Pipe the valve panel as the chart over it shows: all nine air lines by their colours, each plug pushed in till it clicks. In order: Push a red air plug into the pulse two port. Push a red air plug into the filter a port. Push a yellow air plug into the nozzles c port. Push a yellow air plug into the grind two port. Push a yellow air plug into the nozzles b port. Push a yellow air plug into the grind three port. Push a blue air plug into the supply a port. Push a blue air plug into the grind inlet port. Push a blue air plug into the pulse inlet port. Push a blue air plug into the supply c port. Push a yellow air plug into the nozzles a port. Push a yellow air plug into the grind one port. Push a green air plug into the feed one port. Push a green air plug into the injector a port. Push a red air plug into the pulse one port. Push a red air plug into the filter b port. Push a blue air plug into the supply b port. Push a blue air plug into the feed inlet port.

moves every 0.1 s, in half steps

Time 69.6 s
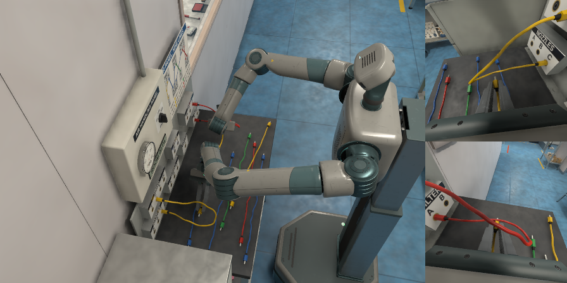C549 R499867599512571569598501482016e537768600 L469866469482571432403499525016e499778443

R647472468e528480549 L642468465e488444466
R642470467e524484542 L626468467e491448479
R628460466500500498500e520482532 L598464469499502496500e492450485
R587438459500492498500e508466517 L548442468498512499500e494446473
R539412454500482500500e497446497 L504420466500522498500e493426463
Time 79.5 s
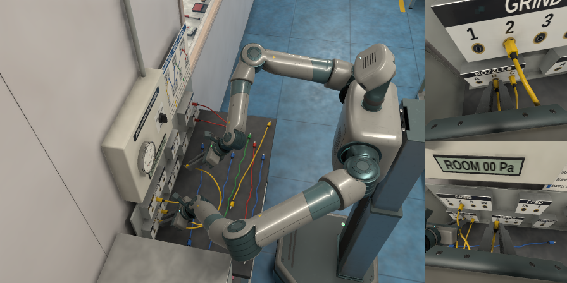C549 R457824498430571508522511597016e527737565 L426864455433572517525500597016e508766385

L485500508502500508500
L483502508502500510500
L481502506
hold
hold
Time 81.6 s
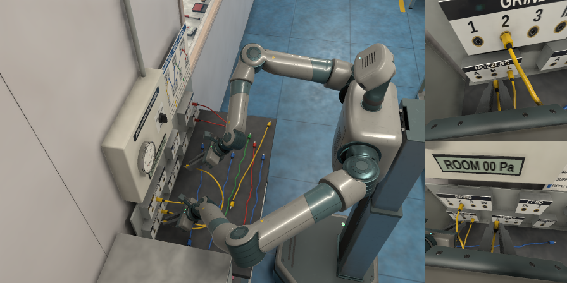C549 R457824498430571508522511597016e527737565 L431864455432571518525499597016e511768381

hold
hold
hold
L496498501499498494500e488486519
L488498503498496490500e481476531
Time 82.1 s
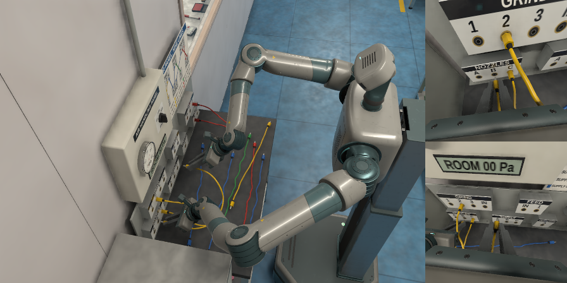C549 R457824498430571508522511597016e527737565 L431864454432572518525499597016e511768381

L477496505498496490500
L467496510
L465498508
L463498509
L471500507
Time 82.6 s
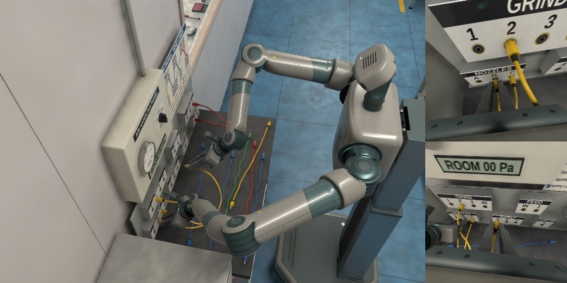C549 R458823498430571508522511597016e527737565 L427864455437575517524499597016e507763387

L471498507
hold
L476498503
L486496503
L496494501
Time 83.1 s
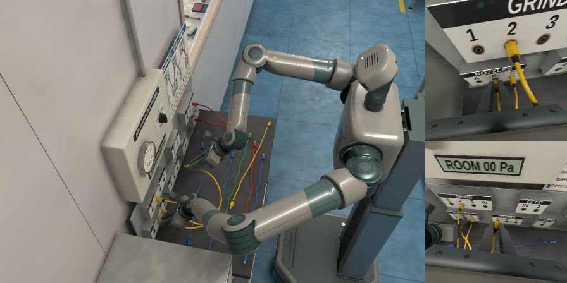C549 R458824498430571508522511597016e527737565 L426864455437576516524499597015e507763388

L498492500
L497492503501500504500
L497492503
hold
hold
hold
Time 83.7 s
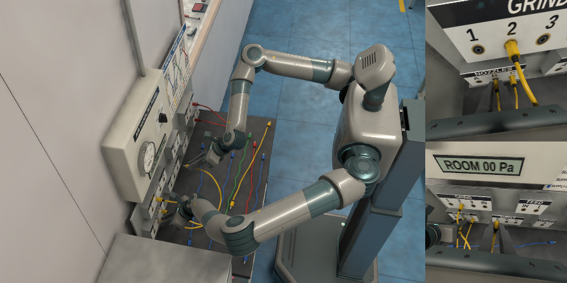C549 R457824498430571508522511597016e527737565 L426864455437576516524499597015e507763387

L491494504
L487494505
L483494506
L481494505
L481494504
hold
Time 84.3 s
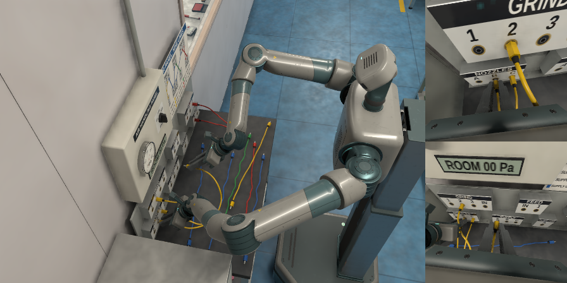C549 R458823498430571508522511597016e527737565 L426864455437576516524499597015e507763388

hold
L479492505
L475492506
L471492507
L467492508
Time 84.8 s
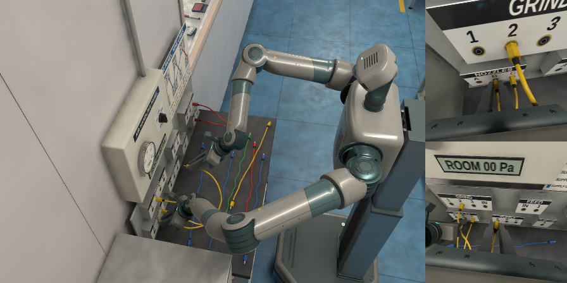C549 R458823498430571508522511597016e527737565 L426864456438577516524499597015e506762388

hold
hold
hold
hold
hold
